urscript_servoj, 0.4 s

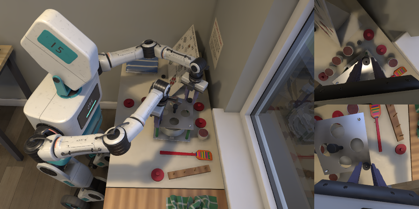R joints 105 -9 -92 66 -75 92 -98, 436 115 154, 0 0 -100, -12 -99 0, 35. L joints 96 40 -82 68 90 -103 98, 567 305 153, 0 0 -100, 94 -34 0, 35. Torso joints 254. Base. Camera 558 -571 1172, -12 61 -78, 97 25 5
servoj([1.8337, -0.1634, -1.6033, 1.1538, -1.3004, 1.6044, -1.7062]) # right
rq_move(184) # right
servoj([1.6752, 0.6960, -1.4381, 1.1807, 1.5681, -1.7892, 1.7098]) # left
rq_move(185) # left
set_torso([0.254])
set_base([0.000, 0.000, 0.0000])

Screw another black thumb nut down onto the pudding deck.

servoj([1.7946, -0.1627, -1.5525, 1.1624, -1.3627, 1.6382, -2.5632]) # right
rq_move(254) # right
servoj([1.6775, 0.6958, -1.4438, 1.1774, 1.5728, -1.7863, 2.5789]) # left
rq_move(255) # left
set_torso([0.255])
set_base([0.000, 0.000, -0.0001])
